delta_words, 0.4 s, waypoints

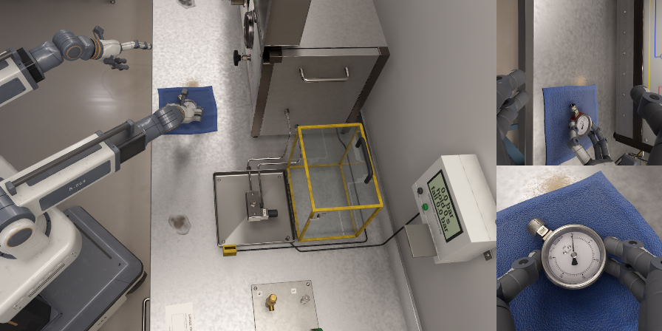R -104 1233 879, 20 71 67, 96 0 -28, 55, tips 0 -42 145, 12 31 146, -12 30 146. L -279 1086 977, 60 64 48, 72 -69 3, 106, tips 0 62 145, 12 -61 147, -12 -61 147. Camera 2111, 7 88 47, 100 -8 0

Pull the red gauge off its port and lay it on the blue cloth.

R up 3 near 2 tipaway 0 open 4t500497500i500502500m500502500 L near 1 tipaway 0 open 1t500500501i500500501m500500500
